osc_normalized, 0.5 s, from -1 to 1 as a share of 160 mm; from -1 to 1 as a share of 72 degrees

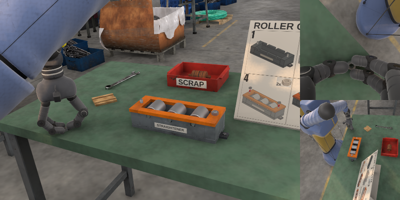R 436 62 853, 0 0 -100, -85 53 0, 3, tips 0 -14 158, 15 12 160, -15 11 160. Base. Camera 63 -713 1306, 63 65 -42, 69 -72 -8

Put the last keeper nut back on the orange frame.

[0.032, -0.024, 0.305, 0.002, 0.001, 0.286, 1.00, 0.000, 0.000, 0.000, 0.000, 0.000, -0.006, 0.000, 0.000, 0.000, 0.000, 0.000, 0.000]
